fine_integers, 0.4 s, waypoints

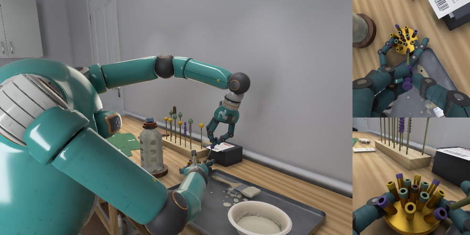R 477 217 32, 26 94 -22, 96 -23 15, 72, tips 0 -32 144, 12 76 146, -12 39 148. L 534 124 169, -19 35 -92, 97 -9 -23, 1, tips 0 8 145, 12 -11 146, -12 -8 146. Base. Camera 211 -711 447, 20 96 -21, 98 -21 -3
47748,21716,3205,-15180,-13505,-13620,7226,0,-3195,14355,1152,7577,14561,-1151,3903,14815,53400,12356,16876,-20639,-18040,-1254,84,0,850,14496,1152,-1129,14588,-1152,-758,14636,0,0,0

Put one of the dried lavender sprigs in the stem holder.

47783,21696,3122,-15202,-13497,-13592,5760,0,-1925,14109,1151,7585,14554,-1152,1625,14348,52635,12529,16564,-20958,-18100,-1606,0,0,363,14298,1151,-529,14388,-1151,-458,14536,-2,-2,0
